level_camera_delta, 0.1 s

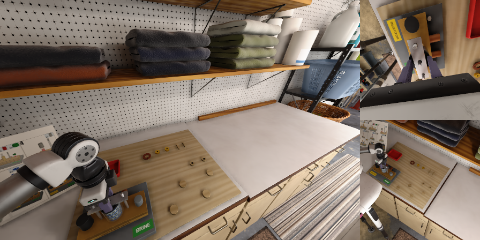R -228 415 198, 1 100 0, -40 0 92, 38. Base. Camera 557, 0 51 86, 100 0 0

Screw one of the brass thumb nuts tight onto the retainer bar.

R500496500500500500507 B500500500
